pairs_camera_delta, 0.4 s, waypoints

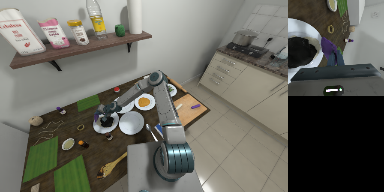R -390 145 792, -85 30 44, -53 -57 -63, 7. Base. Camera 839, 0 -66 -75

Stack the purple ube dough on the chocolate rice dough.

position x=+45 y=+32 z=+34 rotation rx=+0.1 ry=+0.1 rz=+0.2 grip=+1 | base forward=+0 left=+0 turn_left=+0.0
